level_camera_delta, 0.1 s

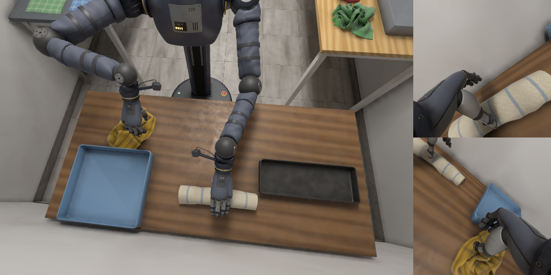R -279 735 308, 1 100 5, -10 5 -99, 36, tips 15 21 125, 21 72 125, 4 73 125, -12 73 122, -27 75 109. L 10 791 19, -4 94 -34, 12 34 93, 96, tips 16 11 123, 21 -105 124, 4 -106 125, -13 -107 121, -28 -103 103. Base. Camera 877, -3 95 32, 100 3 0

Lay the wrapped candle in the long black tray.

R500500500t500500500i500500500m500499500r500500500l500500500 L503503501504500499500t499498500i500502501m500503500r500503501l500501500 B500500500
